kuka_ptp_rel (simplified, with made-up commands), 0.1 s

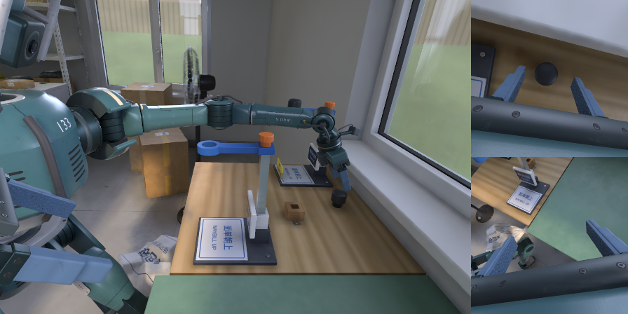R joints 71 55 -30 126 -76 84 7, 378 -132 284, 30 68 -67, 90 -43 -3, 110. L joints 92 47 -91 40 -97 68 20, 655 526 95, 39 16 -91, 41 -91 1, 73. Torso joints 251. Base. Camera 611 -281 478, -33 86 -40, 93 37 4

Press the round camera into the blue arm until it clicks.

L: PTP_REL {A1 0.02, A2 0.05, A3 0.00, A4 0.10, A5 -0.02, A6 0.01, A7 0.05}
